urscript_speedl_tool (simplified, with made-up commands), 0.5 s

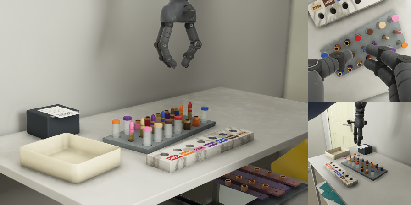R 75 237 1516, 1 100 -9, -92 -3 -38, 22, tips 0 -25 176, 15 19 178, -15 19 178. Camera 472, 1 24 97, 100 -2 0

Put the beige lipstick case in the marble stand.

speedl(in_tool([-0.099, 0.005, 0.064, -0.04, -0.06, 0.16]), a=5)
rq_move(218)
set_thumb([0.000, 0.000, 0.000])
set_index([0.000, 0.004, 0.001])
set_middle([0.000, 0.004, 0.001])
